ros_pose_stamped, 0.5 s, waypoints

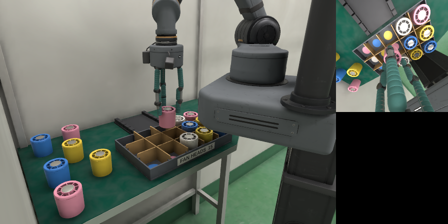R 316 31 138, 1 0 -100, -19 -98 0, 56. Base. Camera -38 618 389, 48 -80 -36, -86 -51 -1
pose: {position: {x: 0.3158, y: 0.0307, z: 0.1380}, orientation: {x: 0.995, y: -0.097, z: 0.003, w: 0.000}}
gripper: {position: 0.0558}
base: {forward: 0.0000, left: 0.0000, turn_left: 0.000}

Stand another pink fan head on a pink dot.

pose: {position: {x: 0.2914, y: 0.0207, z: 0.1380}, orientation: {x: 0.995, y: -0.098, z: 0.000, w: 0.001}}
gripper: {position: 0.0501}
